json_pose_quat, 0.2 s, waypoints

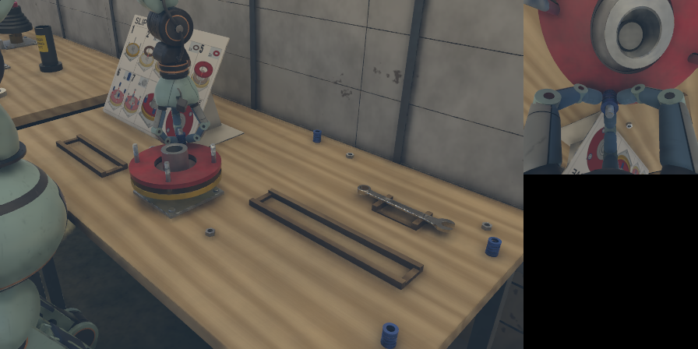R 341 -64 88, 0 -1 -100, -54 84 0, 23, tips 0 -21 132, 17 8 132, -16 9 132. Base. Camera -210 -906 544, 60 64 -48, 72 -69 0
{"arm": {"position": [0.341, -0.064, 0.088], "rotation": [0.003, 0.279, -0.960, 0.002], "gripper": 0.023, "thumb": [0.000, -0.021, 0.132], "index": [0.017, 0.008, 0.132], "middle": [-0.016, 0.009, 0.132]}, "base": [0.000, 0.000, 0.000]}

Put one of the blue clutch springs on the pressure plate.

{"arm": {"position": [0.342, -0.064, 0.088], "gripper": 0.031, "thumb": [0.000, -0.024, 0.133], "index": [0.021, 0.011, 0.133], "middle": [-0.020, 0.012, 0.133]}}
